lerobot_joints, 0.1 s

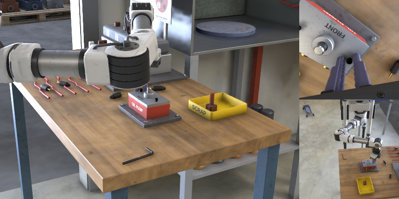R joints 46 91 -82 109 -87 97 -165, 708 73 73, 1 0 -100, -76 65 0, 15. Torso joints 581. Base. Camera 111 -1075 528, 45 82 -36, 88 -48 1
{"j1.pos": 45.5, "j2.pos": 90.7, "j3.pos": -82.3, "j4.pos": 109.1, "j5.pos": -87.1, "j6.pos": 96.7, "j7.pos": -165.5, "grip.pos": 14, "t1.pos": 580.8, "forward.pos": 0.0, "left.pos": 0.0, "turn_left.pos": 0.0}

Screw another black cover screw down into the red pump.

{"j1.pos": 45.5, "j2.pos": 90.8, "j3.pos": -82.4, "j4.pos": 109.0, "j5.pos": -87.0, "j6.pos": 96.6, "j7.pos": -160.9, "grip.pos": 3, "t1.pos": 580.8, "forward.pos": 0.0, "left.pos": 0.0, "turn_left.pos": 0.0}
